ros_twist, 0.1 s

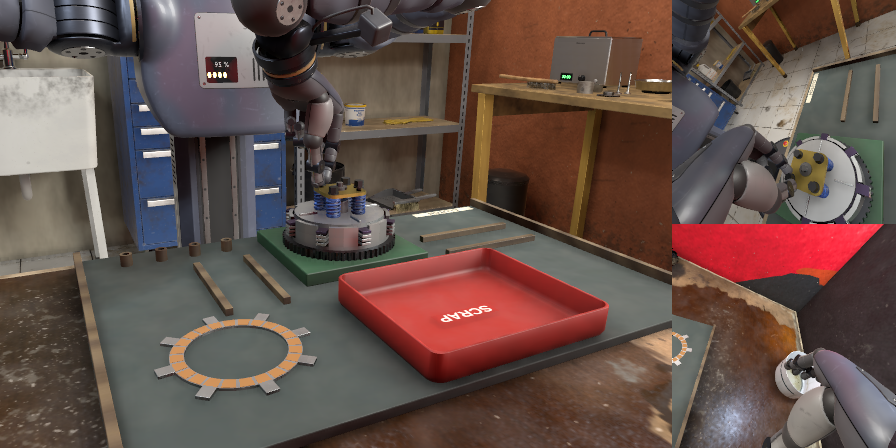R 461 -346 297, 0 0 -100, 92 -39 0, 96, tips 15 -12 123, 21 106 124, 4 106 125, -13 107 122, -28 104 102. L 430 22 109, 0 0 -100, 74 -67 0, 0, tips 15 -37 124, 18 -57 125, 6 -44 70, -10 -40 62, -21 -40 56. Camera 1061 -232 268, -87 38 -31, 40 92 2

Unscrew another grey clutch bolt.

right_twist: {linear: {x: 0.000, y: 0.000, z: 0.000}, angular: {x: 0.00, y: 0.00, z: 0.00}}
right_gripper: {position: 0.096}
right_thumb: {thumb_x: 0.000, thumb_y: 0.000, thumb_z: 0.000}
right_index: {index_x: 0.000, index_y: 0.000, index_z: 0.000}
right_middle: {middle_x: 0.000, middle_y: 0.000, middle_z: 0.000}
right_ring: {ring_x: 0.000, ring_y: 0.000, ring_z: 0.000}
right_little: {little_x: 0.000, little_y: 0.000, little_z: 0.000}
left_twist: {linear: {x: -0.001, y: 0.001, z: -0.003}, angular: {x: 0.00, y: 0.01, z: 1.39}}
left_gripper: {position: 0.000}
left_thumb: {thumb_x: 0.000, thumb_y: 0.000, thumb_z: 0.000}
left_index: {index_x: 0.000, index_y: 0.000, index_z: 0.000}
left_middle: {middle_x: 0.000, middle_y: -0.001, middle_z: -0.016}
left_ring: {ring_x: 0.000, ring_y: 0.000, ring_z: -0.016}
left_little: {little_x: 0.000, little_y: 0.000, little_z: 0.000}
